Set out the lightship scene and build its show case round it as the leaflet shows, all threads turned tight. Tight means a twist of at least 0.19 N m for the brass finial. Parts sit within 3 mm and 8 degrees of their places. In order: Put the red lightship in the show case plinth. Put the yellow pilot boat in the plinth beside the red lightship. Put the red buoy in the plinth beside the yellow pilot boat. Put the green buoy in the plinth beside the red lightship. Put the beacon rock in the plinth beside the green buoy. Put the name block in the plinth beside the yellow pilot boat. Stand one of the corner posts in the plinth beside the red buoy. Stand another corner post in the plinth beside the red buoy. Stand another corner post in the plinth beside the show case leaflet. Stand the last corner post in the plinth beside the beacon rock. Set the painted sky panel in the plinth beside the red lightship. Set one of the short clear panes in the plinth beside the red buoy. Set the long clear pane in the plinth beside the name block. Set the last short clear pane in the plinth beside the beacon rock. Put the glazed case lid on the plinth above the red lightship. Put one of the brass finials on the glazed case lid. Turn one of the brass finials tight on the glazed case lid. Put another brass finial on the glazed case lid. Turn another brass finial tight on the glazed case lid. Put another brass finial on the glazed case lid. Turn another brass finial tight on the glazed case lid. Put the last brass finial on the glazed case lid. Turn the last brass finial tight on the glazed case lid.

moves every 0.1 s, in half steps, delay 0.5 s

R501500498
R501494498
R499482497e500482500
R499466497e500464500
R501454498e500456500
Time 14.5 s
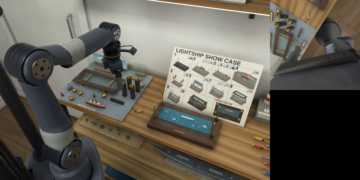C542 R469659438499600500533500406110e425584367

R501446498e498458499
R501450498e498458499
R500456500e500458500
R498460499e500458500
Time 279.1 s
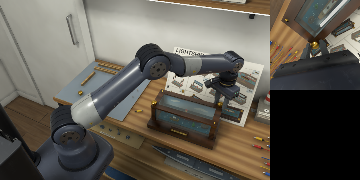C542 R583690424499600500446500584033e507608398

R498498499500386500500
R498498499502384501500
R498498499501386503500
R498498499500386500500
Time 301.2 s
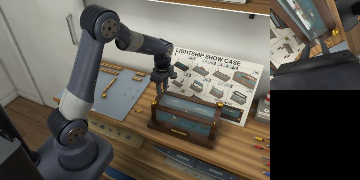C542 R517686448499600500433499426037e469576404

R389520543502454501500
R389520543501456503500
R387522542501454503503
R389520543501454503500
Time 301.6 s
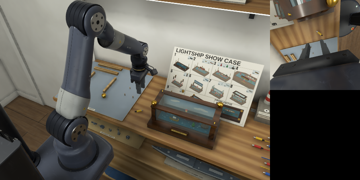C542 R495690456499600499459499409037e458573408

R389520543501454503500
R389520543501454503500
R389520543502454501500
R389522543502454501500
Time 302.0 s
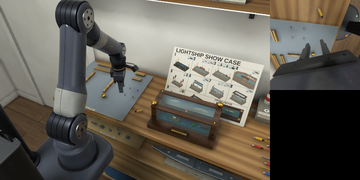C542 R467696467499600499497499400037e449573414

R390520544501456503500
R393520543501456503500
R403518537501460503500
R421516529501468503500
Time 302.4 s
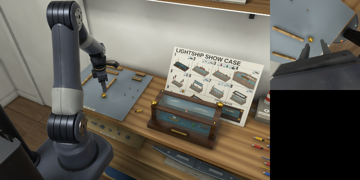C542 R442700475499600499533499405040e438576421

R443514523502476501500
R470520513502486501500
R485524506
R497516501
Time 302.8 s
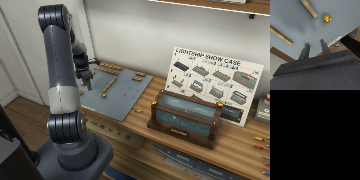C542 R418705484499600499562499422040e426582429

R501504498
hold
hold
hold
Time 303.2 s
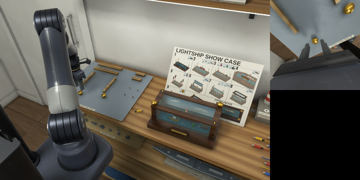C542 R407709488499600499574500432040e419587434

hold
hold
R504500498
hold
R504498498
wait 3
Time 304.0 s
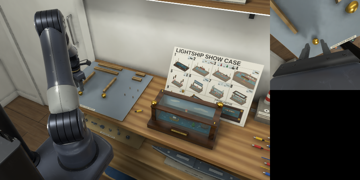C542 R407711489499600499574500432040e419588435

hold
hold
R498510496500498500500
R497520494501498498500
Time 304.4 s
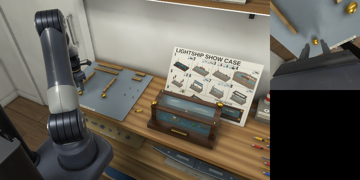C542 R407711489499600499574500432040e419588435

R497526494
R499526497
R501526498
R501520498
R501510498
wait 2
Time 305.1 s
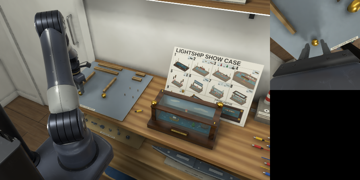C542 R407715488499600499574500433040e418590437

R501498498500500500460
hold
hold
hold
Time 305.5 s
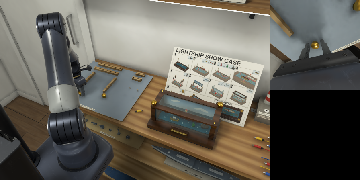C542 R406719488499600499574500433040e417592439

hold
hold
hold
hold
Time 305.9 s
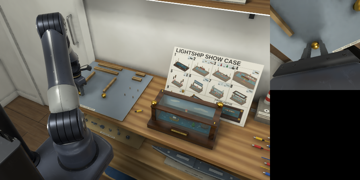C542 R406719488499600499574500433025e417592439

R501484498
R502464497
R507442495500496500500
R517430494500488500500
R539438488500474500500
R562454480500460500500
R585468472500446500500
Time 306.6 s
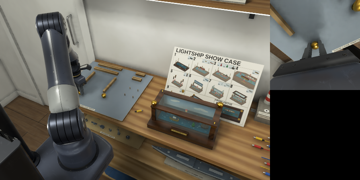C542 R406717488499600499574500433024e418592439

R601476468500434500500
R611478466500428500500
R614476466501426498500
R614476466501426498500
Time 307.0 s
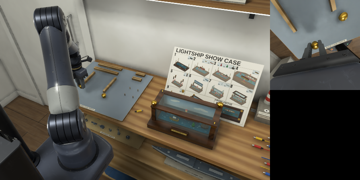C542 R411705487499600499581500441024e421584431

R615478464501424498500
R617478463499424497500
R615478464499424497500
R615476464500424500500
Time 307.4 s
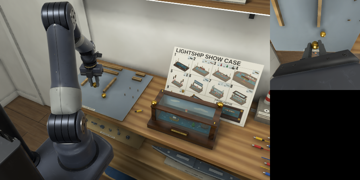C542 R435699480498600500600501491024e432578424

R615476464500424500500
R614478466499426497500
R615478467499424497500
R615478464501424498500
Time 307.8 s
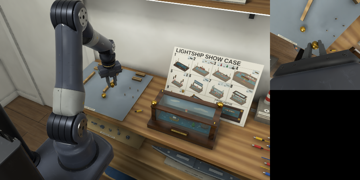C542 R460694473499600500588501547024e443574417

R615478464501426498500
R608478467499428497500
R600480469499432497500
R581486475500446500500
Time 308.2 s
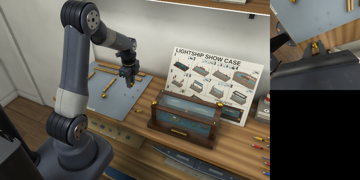C542 R482690466499600500555501583024e453574412

R562492480500460500500
R536506488501476498500
R515518494501488498500
R504514498
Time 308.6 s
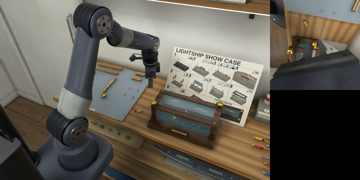C542 R510685459499600500495500600024e463575408

hold
R499500497500500500500
hold
hold
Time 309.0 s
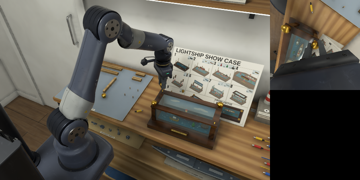C542 R521685455499600501470499595024e470578407

hold
R497498501
hold
hold
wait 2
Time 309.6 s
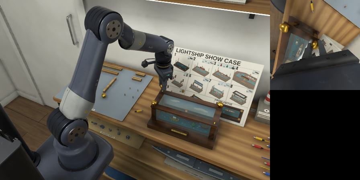C542 R522686455499600501469499595024e471579408

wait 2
R499508497
R498518496
R498520496
R499514497
R499508497
R498502499
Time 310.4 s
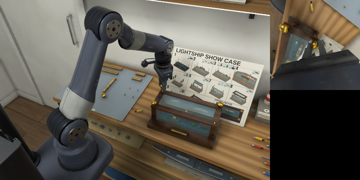C542 R521686455499600501469499595024e471579408

hold
hold
R498502499500524500500
R498502499500554500500
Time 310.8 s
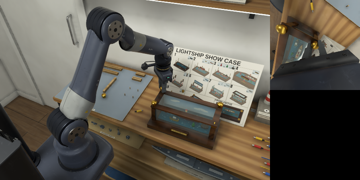C542 R521690455500600501469499595024e472580409

R498502499500582500500
R498502499500604500500
R498502499500612500500
R498502499500616500500
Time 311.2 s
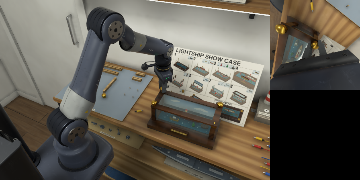C542 R521690455500600501471499596024e472580409

R498502499500616500500
R498502499500616500500
R498502499500616500500
R498502499500616500500
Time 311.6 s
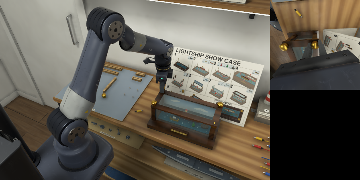C542 R521690455500600500535500594024e472580409

R498502499500616500500
R498502499500614500500
R498502499500616500500
R499502497500614500500
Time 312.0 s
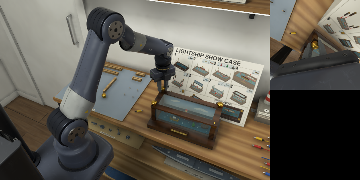C542 R521690455500600500594500533024e472580409

R499502497500614500500
R499502497500614500500
R498502499500616500500
R498502499500616500500
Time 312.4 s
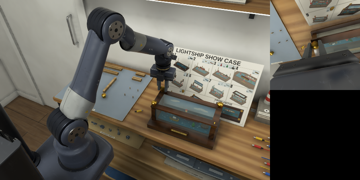C542 R522690455500600500586500450024e472580410

R498502499500614500500
R498502499500616500500
R498502499500616500500
R498502499500614500500
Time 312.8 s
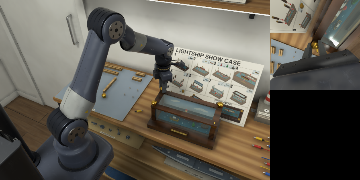C542 R522690455499600500518500402024e472580410

R498500499500616500500
R498500499500616500500
R498500499500616500500
R498500499500610500500
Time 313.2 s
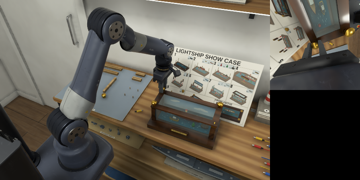C542 R522690455499600500436499423024e473580410

R498500499500588500500
R498500499500560500500
R498500499500532500500
hold
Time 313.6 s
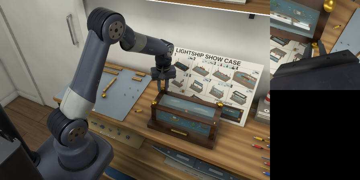C542 R521690455499600500400499499024e472580409

hold
R498502499500500500510
R498502499500500500509
hold
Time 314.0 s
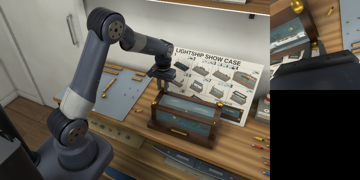C542 R521690455499600501416499554024e472580409

hold
R499498497500496500500
R501496498500474500500
R500496500500448500500
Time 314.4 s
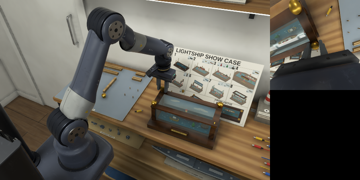C542 R521691455499600500417499556033e472580409

R500498500500420500500
R498498499500398500500
R499498497500388500500
R499498497500386500500
R501500498500384500500
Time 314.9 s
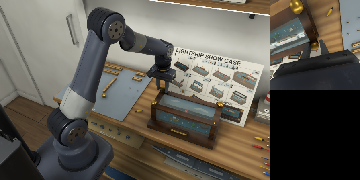C542 R521690455499600500412499548033e472580409

R500500500500384500500
R498500499500386500500
R499498497500388500500
R499498497500386500500
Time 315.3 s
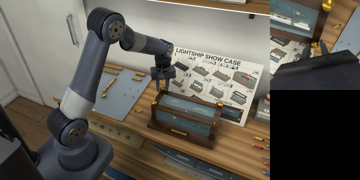C542 R521690455499600500402499479033e472580409

R498498499500386500500
R498500499500386500500
R501500498500386500500
R501498498499386502500
